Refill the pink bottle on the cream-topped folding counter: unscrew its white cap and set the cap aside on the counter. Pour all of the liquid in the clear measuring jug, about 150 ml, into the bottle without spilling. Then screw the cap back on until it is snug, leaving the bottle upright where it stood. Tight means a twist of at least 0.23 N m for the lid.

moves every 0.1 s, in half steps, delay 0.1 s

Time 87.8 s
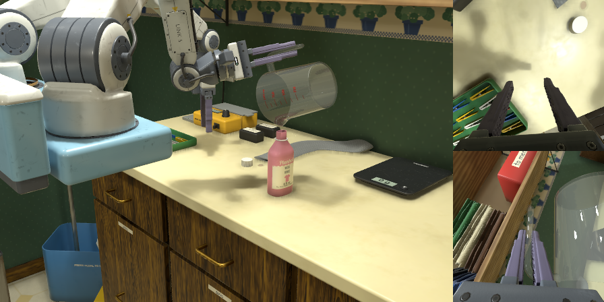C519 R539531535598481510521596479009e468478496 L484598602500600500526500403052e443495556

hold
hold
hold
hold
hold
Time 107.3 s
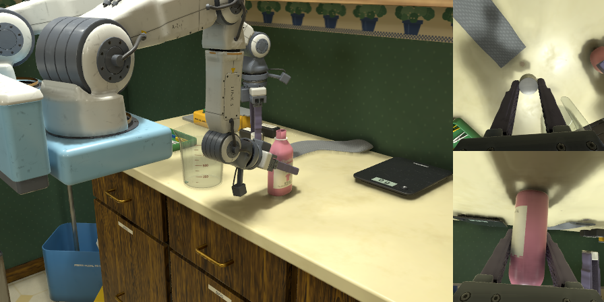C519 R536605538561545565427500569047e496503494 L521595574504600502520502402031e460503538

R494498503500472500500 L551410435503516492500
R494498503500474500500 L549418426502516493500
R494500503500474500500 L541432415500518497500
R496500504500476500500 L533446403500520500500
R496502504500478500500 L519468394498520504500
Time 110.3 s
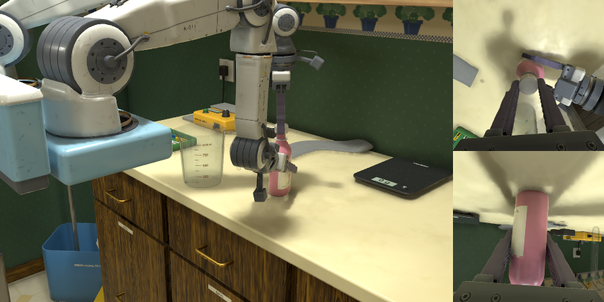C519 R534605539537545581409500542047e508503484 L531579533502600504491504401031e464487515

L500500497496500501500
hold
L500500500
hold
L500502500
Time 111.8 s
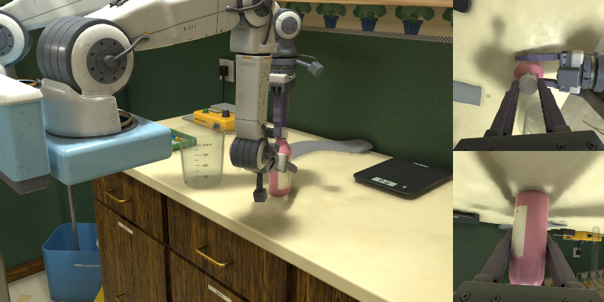C519 R534605539537545581409500542047e508503484 L531581533500600500450500413031e465490516

L500504497500628500500
L500504497500628500500
L499504499500628500500
L499504499500628500500
L499504499499628501500
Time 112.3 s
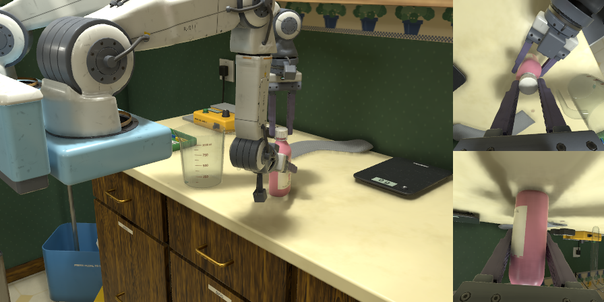C519 R534605539537545581409500542047e508503484 L532581533500600501400500492031e465490516

L497504497500628503500
L497504497500626503500
L497504497500626503500
L496502498499628501500
L496502498499628501500
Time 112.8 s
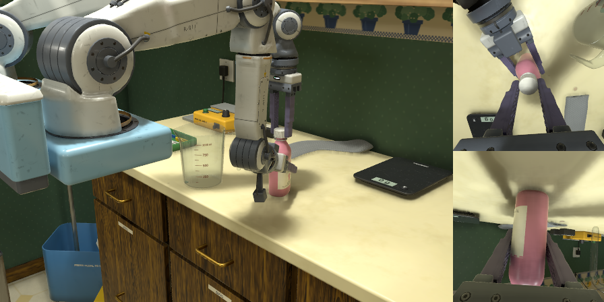C519 R534605539537545581409500542047e508503484 L532581533501600501437500577031e465490516

L496502498500628503500
L496502498501628501500
L497502500501628501500
L496502501500628503500
L496502501500626503500
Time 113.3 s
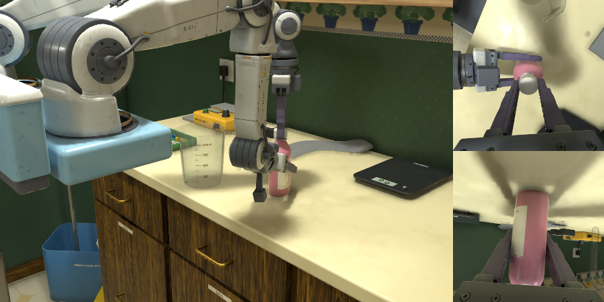C519 R534605539537545581409501542047e508503485 L532582533501600500529499596031e465490516

L496502501501626501500
L496500501501628501500
L497500503501628501500
L497500503501628501500
L497500503501624501500
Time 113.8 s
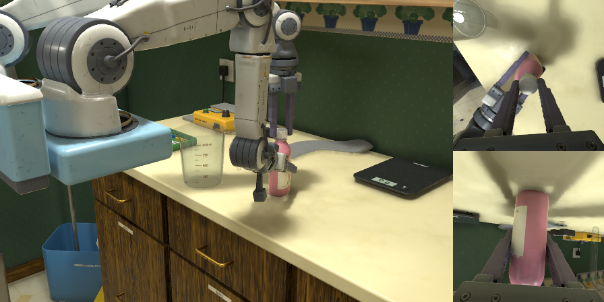C519 R534605539537545581409500542047e508503485 L532582533501600500595500530031e465490516

L497500503501614501500
L497500503501596501500
L499500501501564501500
hold
hold
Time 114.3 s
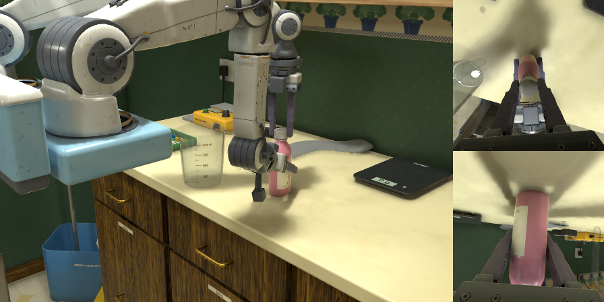C519 R534605539539545580410500543047e507503485 L532582533500600500590500456031e465490516

hold
hold
hold
hold
hold
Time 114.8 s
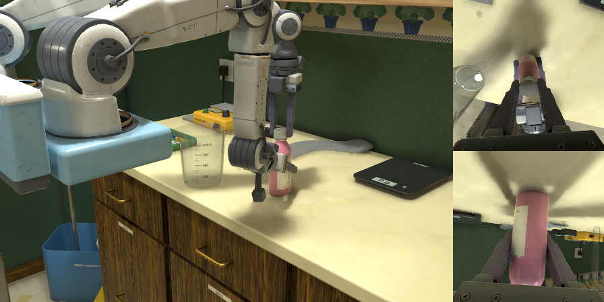C519 R534605539539545580410500543047e507503485 L532582533500600500588500453030e466491516

L496500498500504500522
hold
hold
hold
R500500500500500500533
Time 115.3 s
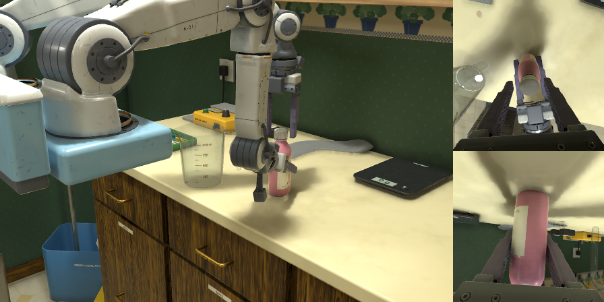C519 R534605539537545581409500542047e508503484 L531582533500600500587500451052e465490516

hold
hold
hold
L500492500
L500480500
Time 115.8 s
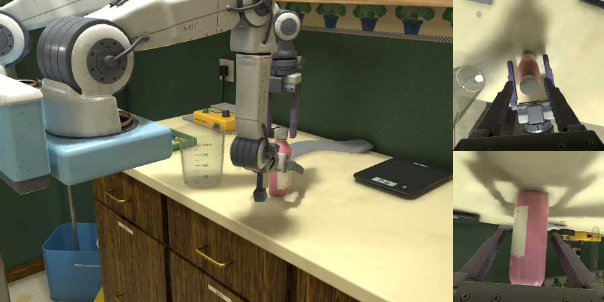C519 R534605539537546581409500542080e508503484 L531582533500600500587500451052e465490516

R499498496 L497458500
R493492487 L492436497
R488484473 L482422495
R481476457 L471418492
R476466446 L464428490
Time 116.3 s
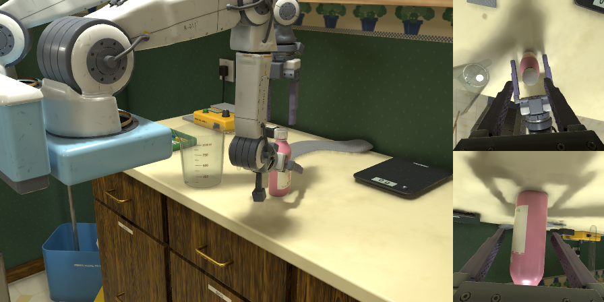C519 R533604537537546581409500542080e508502484 L530572533501600501587500451052e463483515

R471458437 L468446492
R471452437 L478466494
R475450444
R480454456
R485462470
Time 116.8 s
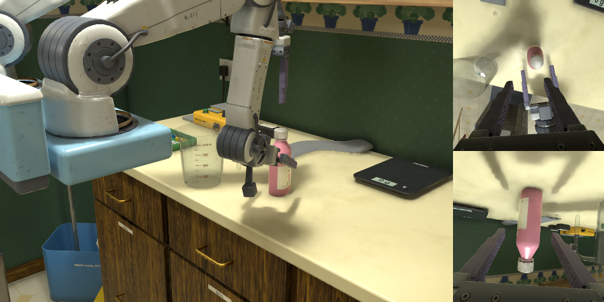C519 R528595524537546581409500542080e510493478 L524561531501600501587500451052e457473514

R492476483 L500500500
R496486493
hold
hold
R500500500
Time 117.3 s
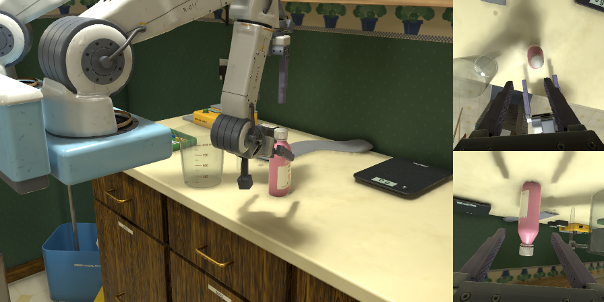C519 R526589520537546581409500542080e510488475 L524561531500600500587500451052e457473514

hold
hold
hold
hold
hold
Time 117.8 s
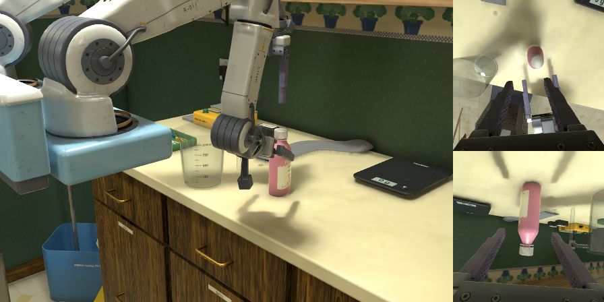C519 R526589520537545581409500542080e510488475 L524561531500600500587500451052e457473514

hold
hold
hold
hold
hold
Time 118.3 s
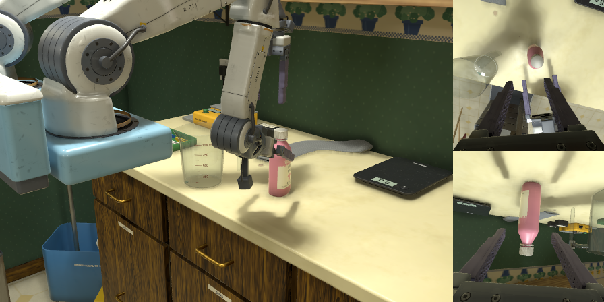C519 R526590520537545581409500542080e510488475 L524561531500600500587500451052e457473514

hold
hold
hold
hold
hold
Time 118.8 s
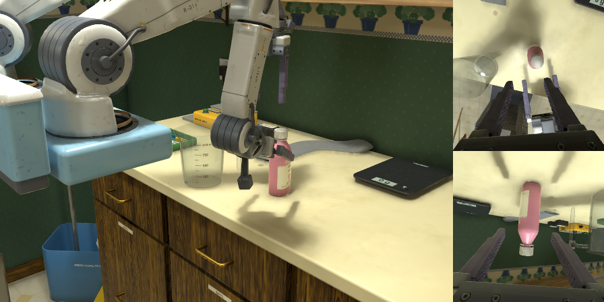C519 R526590520537545581409500542080e510488475 L524561531500600500587500451052e457473514

done
